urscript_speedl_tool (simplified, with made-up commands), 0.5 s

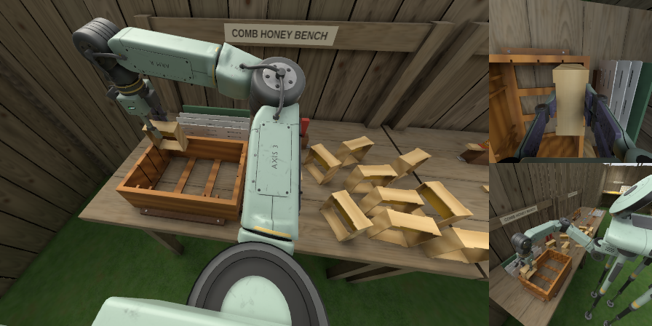R -281 331 447, 3 98 19, 13 -19 97, 39. Base. Head 8 49. Camera 519, 0 75 66, 100 0 0

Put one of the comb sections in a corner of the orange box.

speedl(in_tool([0.007, -0.022, 0.140, 0.00, 0.00, 0.00]), a=5)
rq_move(179)
set_base([0.000, 0.000, 0.000])
set_head([0.00, 0.00])
